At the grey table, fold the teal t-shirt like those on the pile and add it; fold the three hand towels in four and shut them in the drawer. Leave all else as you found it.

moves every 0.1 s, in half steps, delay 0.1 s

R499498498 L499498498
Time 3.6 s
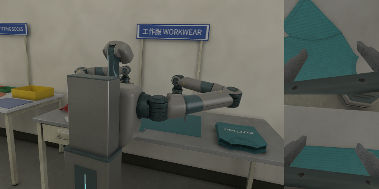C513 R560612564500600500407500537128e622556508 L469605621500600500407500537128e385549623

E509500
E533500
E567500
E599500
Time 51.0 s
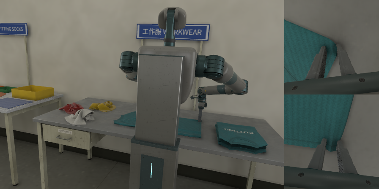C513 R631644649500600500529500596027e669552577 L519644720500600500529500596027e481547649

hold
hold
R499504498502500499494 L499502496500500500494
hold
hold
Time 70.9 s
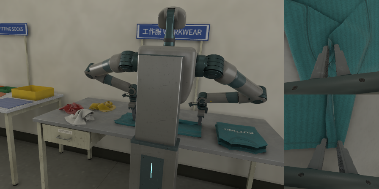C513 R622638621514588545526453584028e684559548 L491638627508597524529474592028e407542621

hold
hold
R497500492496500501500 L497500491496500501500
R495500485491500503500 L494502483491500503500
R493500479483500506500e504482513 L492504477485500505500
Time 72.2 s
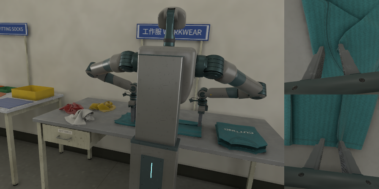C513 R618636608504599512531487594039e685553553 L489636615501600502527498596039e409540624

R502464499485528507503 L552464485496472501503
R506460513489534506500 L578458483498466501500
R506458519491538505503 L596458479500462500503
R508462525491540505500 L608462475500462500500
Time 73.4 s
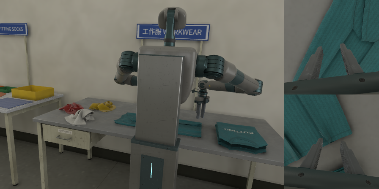C513 R621626619500600500583500556045e682549560 L534626602499600500463500593045e459555644

R503498528502544499500 L605498455501456497500
R502498527500544500500 L603498455502456499500
R502498525500542500500 L603500455502456499500
R501498523500542500500 L600500459500458500500
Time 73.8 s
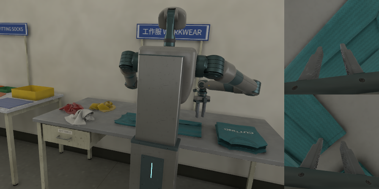C513 R622626624500600500596500529045e680551563 L555626594499600500437499578045e486565642

R499498517502542499500 L598498459499458498500e604522472
R496498514501542497500 L594498460499460498500e603496481
R495498510499540498500 L591498462501462497500e601488481
R496500506500534500500 L587500463501466497500e591494476
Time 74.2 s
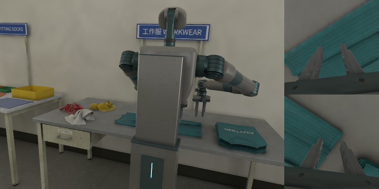C513 R622626627500600500600500505045e678552564 L572626587499600500420499560045e505567637

R497504503500530500500 L582504462499470498500
R496510501502524499500 L577510464499474498500
R494518500500522500500 L572518464499478498500
R494524500500520500500 L567524465501480497500
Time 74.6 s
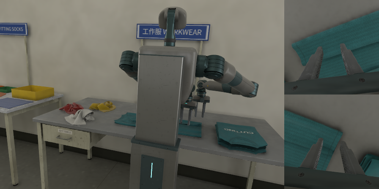C513 R622627628500600500600500490045e678553564 L584627582499600500412499548045e516568633

R494526500500518500500 L561528467501482497500
R496528499500516500500 L555528469502484499500
R496528499502516499500 L551528470500486500500
R496526499502514499500 L546526474499486498500
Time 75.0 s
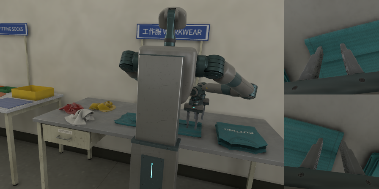C513 R621633628500600500598500478045e676557564 L596633576499600500407499537045e527573624

R496524499500512500500 L541524476499488498500
R496520499500510500500 L534520481501488497500
R497516499499508498500 L528516482e523504482
R497510499 L515510489499494498500
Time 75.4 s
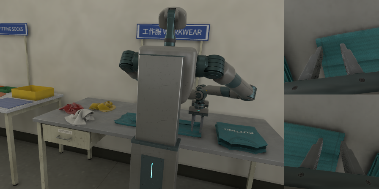C513 R621637628500600500596500472045e675559564 L602637573499600500405499531045e531575620

L506504494
R497500499500502500500
L497498499500500500500
L497498499
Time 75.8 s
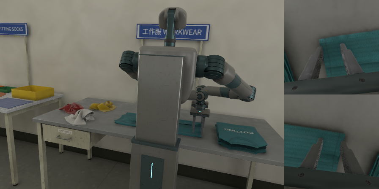C513 R621638628500600500596500471045e675560564 L604638572500600500404500529045e533575618

hold
R499500498 L499500498
R499502498 L499504498
R501506497 L499508498
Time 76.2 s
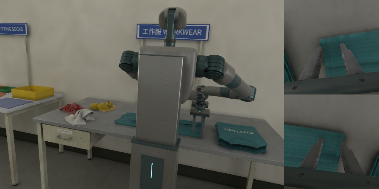C513 R621638628500600500596500470045e675560564 L604638572500600500404500529045e533575618

R504510499 L499512498
R504514499 L501514497
R502516499 L501516497
R499516498 L501516497
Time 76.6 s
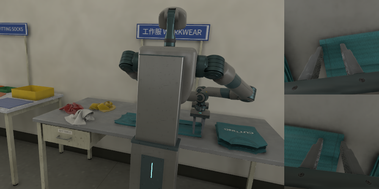C513 R622641628500600500596500470045e675561563 L604641572499600500404499529045e533576617

R497516499 L499516498
R497514499 L497514499
R497512499 L497512499
R499508498 L497510499
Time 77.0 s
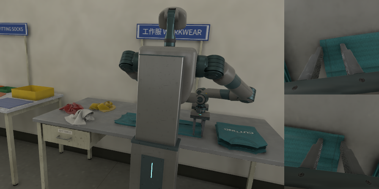C513 R622643628500600500596500470045e674563563 L604643571500600500404500529045e533578617

hold
hold
R499504498500500500493 L497506499500500500493
hold
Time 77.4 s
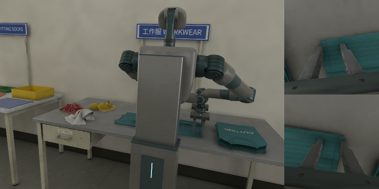C513 R622643628500600500596500470038e674563563 L605643571500600500404500529043e533578616

hold
R497504499 L496506499
R497504499500500500495 L496506499500500500495
hold
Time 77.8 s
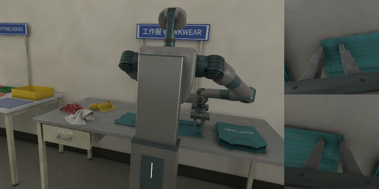C513 R622643628500600500596500470033e674563563 L605643571500600500404500529034e533578617

R499504498500500500494 L496506499501500502494
hold
R497504499500500500495 L496506499501500502494
hold
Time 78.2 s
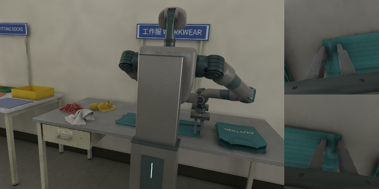C513 R622643628500600500596500470023e674563563 L605643571500600500404500529023e533578616

R497504497500500500494 L496506501500500500495
hold
R497504497500500500494 L496506501500500500493
hold
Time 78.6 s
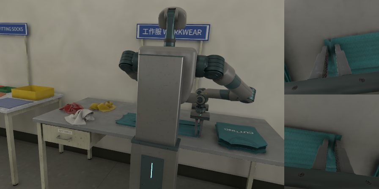C513 R622643628500600500595500470012e674563563 L605643571500600500404500530013e533578616

R497504499500500500496 L496506499500500500496
hold
R499504496500500500495 L496506499502500499495
L496506499503500501495
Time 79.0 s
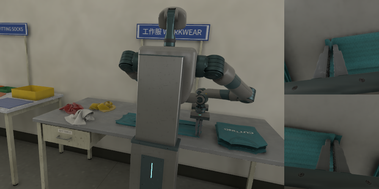C513 R622643628500600500596500470004e674563563 L604643571500600500404500530007e533578617

hold
hold
L497506499500500500500
hold
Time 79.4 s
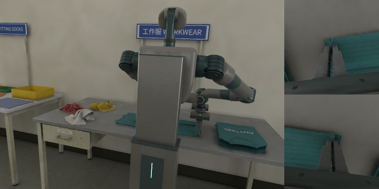C513 R622643628500600501596500470004e674563563 L604643571500600501404500530006e533578616

hold
hold
hold
hold
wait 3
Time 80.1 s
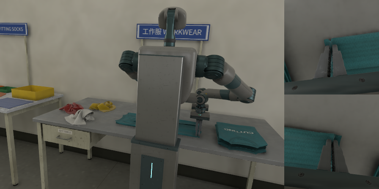C513 R622643628500600501596500470004e674563562 L604643571500600500404500530006e533578616

hold
R495494497 L494498500
R491484499 L492486501
R486470502 L486474502
R482458504e499478517 L484460503
R478448505 L480450504
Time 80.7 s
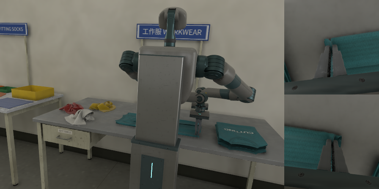C513 R620640628500600500595500470004e674561564 L603640572499600500404499529006e532577618

R475444506 L477444506499500498500
R468440506497500499500 L471440507
R463436510 L465436509497500497500e478472537
R458434512499500496500 L456434512e479448551
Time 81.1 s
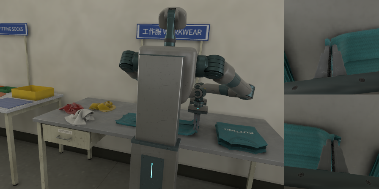C513 R616630630501600500596499470004e673557568 L599630573501600500404501529006e530573622

R452432514499500496500 L452432514499500498500e480438553
R447434513 L448434515499500498500e476434554
R446434514499500496500 L447436513e472428556
R446438514 L444438514499500498500e466436551
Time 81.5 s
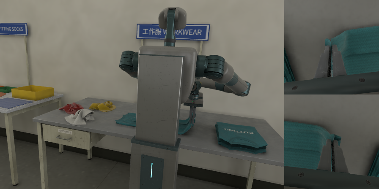C513 R609620632502600499595498470004e670554574 L592620576503600500404503529006e527565629

R444440516499500496500 L444440514499500496500e458450545
R444446514498500494500 L442446515497500497500e449468538
R442450515498500494500e454462559 L442450515496500495500e445476533
R444454514497500492500e454450559 L444456516
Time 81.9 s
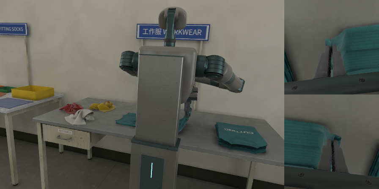C513 R598609635505600499595494470004e662548585 L581609579505600498405506529006e518555638

R448460515e455450555 L446460516498500494500
R452464514498500494500 L450466514
R456470512499500496500e461464540 L455470511499500496500
R461474509499500496500e465464535 L463476508499500496500
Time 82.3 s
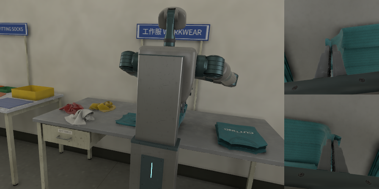C513 R590603638509600497595491471004e655541594 L573603581508600497405509529006e510552643

R468480506e473464528 L468482506
L480488504
R490494501 L490494501
hold
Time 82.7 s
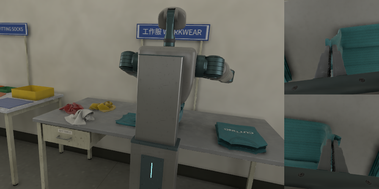C513 R586601639510599497595490471004e652536597 L569601583510599497405510529006e506551644

hold
hold
hold
hold
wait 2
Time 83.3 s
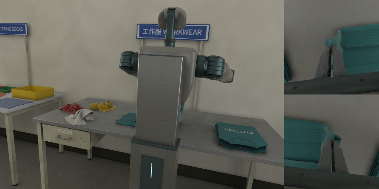C513 R586601639510599497595490471004e652536597 L569601583510600497405510529006e506551644

hold
B500503500
B500510500
R496500499499500498500 B500521500
B500533500
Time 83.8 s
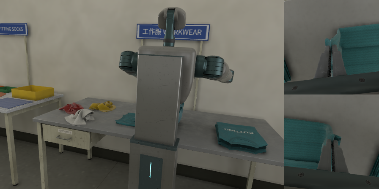C513 R583601640509600497595490471004e647536598 L566601584509600497405509529006e502551646

B500543500
B500551500
B499558500
B499562500
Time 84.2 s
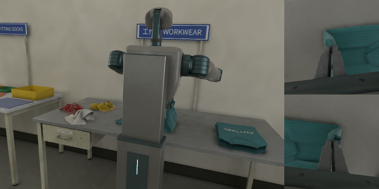C513 R561601647510599497595489471004e626536605 L544601591510599497405510529006e481551652

B500565500
B500566500
B500565500
B500561500
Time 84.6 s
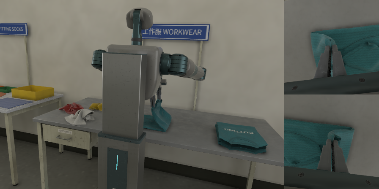C513 R534601656510599497595489471004e599536614 L517601599510599497405510529006e454551661

B500556500
B499549500
B499541500
B500531500
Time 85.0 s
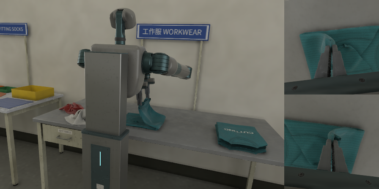C513 R512601662511599497595489471004e578536620 L495601606510599497405510529006e433551667

B500519500
B500508500
hold
hold
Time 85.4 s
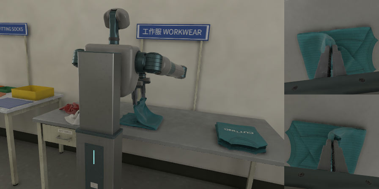C513 R508601664510599497595489471004e574536622 L491601607510599497405510529006e429551669

hold
hold
hold
hold
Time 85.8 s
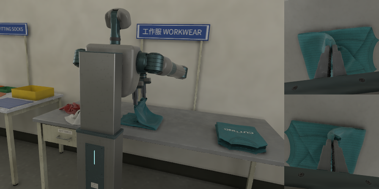C513 R508601664510599497595489471004e574536622 L491601607510599497405510529006e428551669

hold
hold
R494504500499500498500 L494504500499500498500
R486510502499500496500 L486510502499500496500
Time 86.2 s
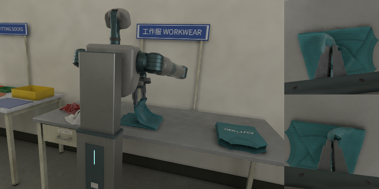C513 R508601664510599497595489471004e574536622 L491601607510599497405510529006e428551669

R478518505498500494500 L478520505498500494500
R475524506499500492500 L473526507497500492500
R471530508499500490500 L468532506497500491500
R469536508499500490500 L467536509498500488500
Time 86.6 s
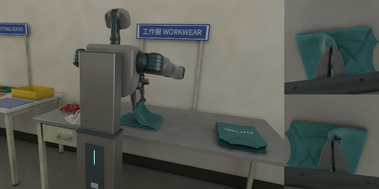C513 R505606665515599495594485471004e568538625 L487605609514599495405515529006e419555669

R465540509498500488500 L465540509498500488500
R463544508496500489500 L463544510498500486500
R463546508498500486500 L463548508496500487500
R465550507498500486500 L463550508496500487500
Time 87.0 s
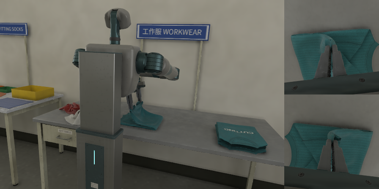C513 R498613667521597493593478471004e558542629 L481613611521598494407522529005e404562668

R465552509498500486500 L463554508496500487500
R467552509498500486500 L465554509495500485500
R469552508496500487500 L469554508497500484500
R470552506496498487500 L471552508497500484500
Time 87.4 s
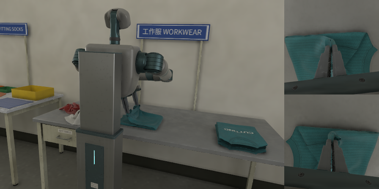C513 R493623668529595491591469472004e546546633 L475623612529595491409531528005e385568663

R473550507498498486500 L473550507498500486500
R477548506498500488500 L477548506496500489500
R478544505499500490500 L478546503496500489500e427506471
R482538504499500490500 L482540504497500491500
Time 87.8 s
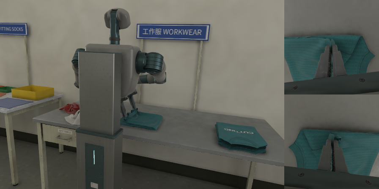C513 R488631670536592488588462473004e534550634 L471631614536593489412538527005e371572658

R486532502 L486534502497500492500
R490526501500500494500 L490526501498500494500
R496516499
R497506499499500498500 L497506499
